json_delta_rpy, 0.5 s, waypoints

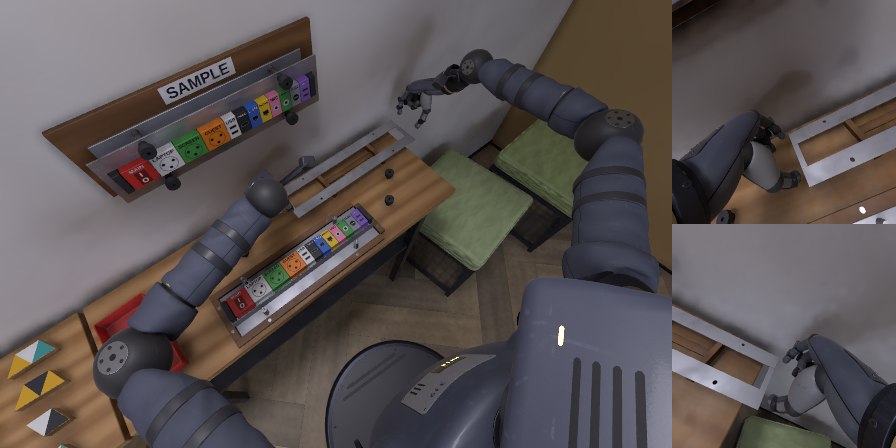R 671 -419 63, -3 26 -97, 99 11 0, 36, tips 15 11 124, 15 82 125, 6 43 74, -10 40 66, -22 39 59. L 623 23 63, 3 -26 -97, -99 -11 0, 37, tips 15 -11 124, 15 -82 125, 7 -44 74, -10 -40 66, -21 -39 60. Base. Camera 181 132 711, 41 -25 -88, -54 -84 -2

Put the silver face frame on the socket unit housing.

{"right": {"position": {"x": 1.8, "y": -2.6, "z": -38.1}, "thumb": {"thumb_x": -0.4, "thumb_y": -0.4, "thumb_z": 0.0}, "index": {"index_x": 0.0, "index_y": 0.1, "index_z": 0.0}, "middle": {"middle_x": 0.0, "middle_y": 0.8, "middle_z": -0.8}, "ring": {"ring_x": 0.0, "ring_y": 0.1, "ring_z": -0.9}, "little": {"little_x": 0.2, "little_y": 0.0, "little_z": 0.0}}, "left": {"position": {"x": 1.2, "y": 4.5, "z": -38.3}, "rotation": {"roll": 0.8, "pitch": -0.1, "yaw": -0.1}, "grip": 0.39, "thumb": {"thumb_x": -1.3, "thumb_y": 0.3, "thumb_z": 0.0}, "index": {"index_x": -0.9, "index_y": 0.1, "index_z": -0.2}, "middle": {"middle_x": 0.0, "middle_y": -0.1, "middle_z": -0.2}, "ring": {"ring_x": 0.0, "ring_y": 0.0, "ring_z": 0.2}, "little": {"little_x": 0.2, "little_y": 0.0, "little_z": 0.0}}}
